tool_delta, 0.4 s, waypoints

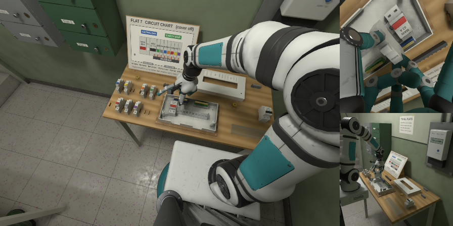R 62 604 399, -12 99 3, 22 0 97, 29, tips 0 -46 147, 111 -36 130, 6 9 147, -6 9 148, 20 7 93. Base. Camera 760, 0 90 44, 100 0 0

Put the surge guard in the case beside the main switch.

R492501547500499500485t500525492i500500500m488485488r513484487l500500500 B500500500
